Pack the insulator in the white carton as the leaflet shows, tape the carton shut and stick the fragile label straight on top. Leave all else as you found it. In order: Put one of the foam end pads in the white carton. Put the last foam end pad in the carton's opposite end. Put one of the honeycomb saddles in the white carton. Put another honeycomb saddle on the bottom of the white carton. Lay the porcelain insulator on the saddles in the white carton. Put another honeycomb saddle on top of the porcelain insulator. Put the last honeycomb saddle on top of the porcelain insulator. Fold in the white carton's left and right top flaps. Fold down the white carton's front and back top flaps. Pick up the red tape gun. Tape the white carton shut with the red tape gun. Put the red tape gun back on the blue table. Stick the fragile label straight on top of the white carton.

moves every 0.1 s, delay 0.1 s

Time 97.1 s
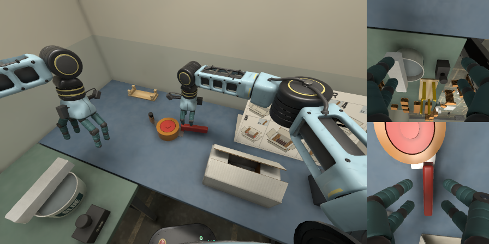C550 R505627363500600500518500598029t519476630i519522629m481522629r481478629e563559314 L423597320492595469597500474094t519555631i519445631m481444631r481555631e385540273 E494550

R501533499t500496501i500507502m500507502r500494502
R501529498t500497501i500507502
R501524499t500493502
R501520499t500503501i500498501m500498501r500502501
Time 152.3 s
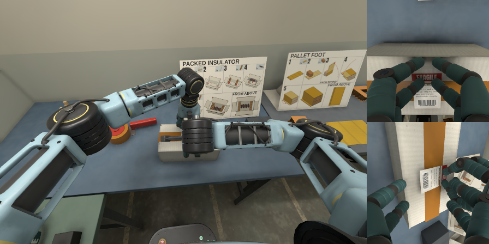C550 R508612327498585553498447585059t519462631i519537631m481537631r481462631e583581304 L505623351500600501600499502010t519514631i519487631m481487631r481514631e445564302 E494550

R545484497498500500500 L500488493
R552481503496500499500 L501484483500500500500m500495502
R556478508494500499500e554473470 L501484472499500500500m500503499r500497499
R560477510492500499500 L500492465m500506498r500494498
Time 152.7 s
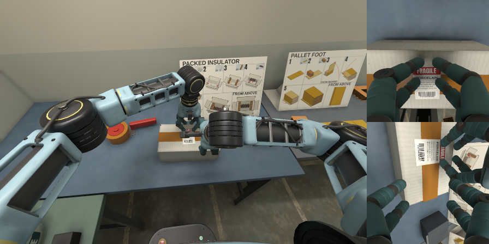C550 R524606327498587550497450587059t519462631i519537631m481537631r481462631e599575295 L505619346500600501600500502010t519514631i519487631m481481633r481519633e441562302 E494550

R563476509490500499500 L499500466
R563477508490500499500 L499507475r500496499
R560478508490501499500 L499511485
R550481507492501499500 L500513493
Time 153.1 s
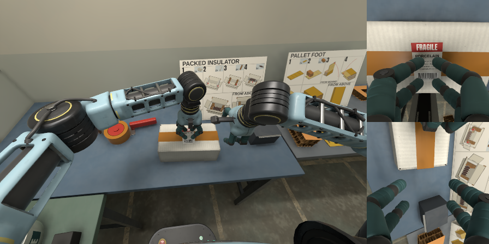C550 R545599330498592540497460592059t519462631i519537631m481537631r481462631e614565281 L505620337500600500600500502010t519514631i519487631m481486631r481514631e436564302 E494550

R538485506494501499500 L499513497m500501500
R522491503496500500500 L499510499
L498503499
L498493499
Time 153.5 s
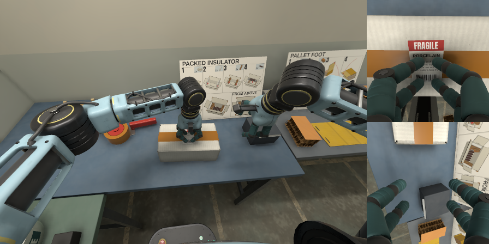C550 R555595332498594534497466594059t519462631i519537631m481537631r481462631e619561274 L505623337500600500600500502010t519514631i519488631m481487631r481514631e436565302 E494550

L498482499t500506500i500492500m500494500r500506500e501489502
R499499500 L494470498t500518500i500480500m500481500r500519500
L488464495t500519500i500480500m500481500r500519500
L473466490m500485500
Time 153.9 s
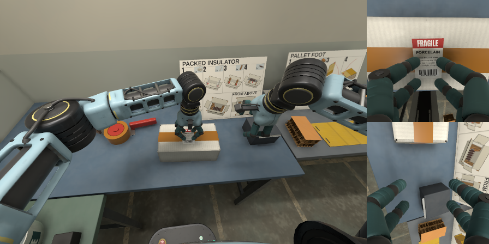C550 R555595332498594534497466594059t519462631i519537631m481538631r481462631e619561274 L503615336500600500600500502037t519527631i519474631m481474631r481526631e434561302 E494550

L458471486
L445477483
L438480481i500499500e444492485
L437482480e443491480
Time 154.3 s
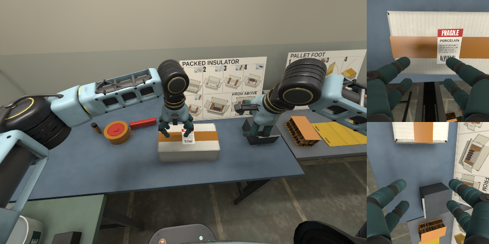C550 R555595332498594534497466594059t519462631i519537631m481537631r481462631e619561274 L488607332501600501600499502050t519533631i519467631m481467631r481533631e418559300 E494550

L440483481
L449486483
L460490487
L475494492
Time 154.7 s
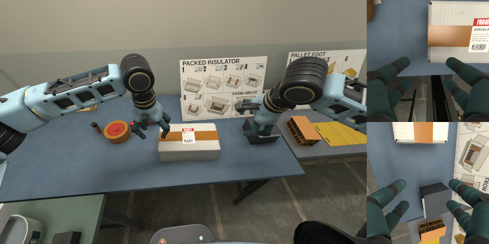C550 R555595332498594534497466594059t519462631i519537631m481538631r481462631e619560274 L471601327501600501600499502050t519533631i519467631m481467631r481533631e403556293 E494550

hold
R500500499
hold
hold
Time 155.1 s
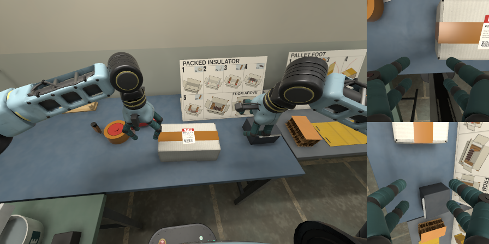C550 R555595332499594534497466594059t519462631i519537631m481537631r481462631e619560274 L468601326500600500600500502050t519533631i519467631m481467631r481533631e400556291 E494550

hold
hold
hold
hold
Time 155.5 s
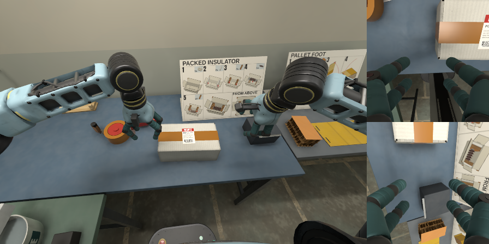C550 R555595332499594534497466594059t519462631i519537631m481537631r481462631e619560274 L468601326500600500600500502050t519533631i519467631m481467631r481533631e400556291 E494550

hold
hold
hold
hold
